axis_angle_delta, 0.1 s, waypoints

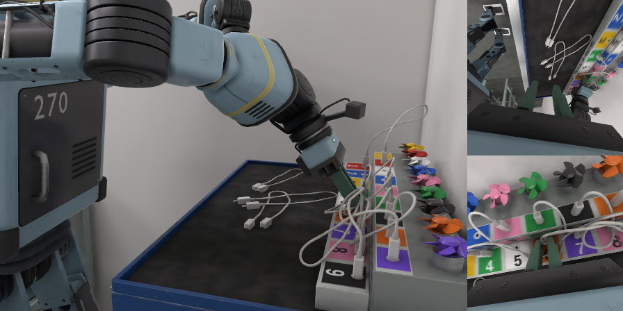R 612 -2 61, 58 -3 -82, -6 -100 -1, 11. L 361 208 206, 18 -49 -86, 94 -16 29, 30. Base. Camera 575 -730 310, -22 94 -24, 97 23 0

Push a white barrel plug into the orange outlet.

right position: 0.0 -0.1 -1.0; rotation: -0.57 0.74 0.35 0.9; gripper: 0.0
left position: -0.1 0.0 -0.1
base: 0.0 0.0 0.0
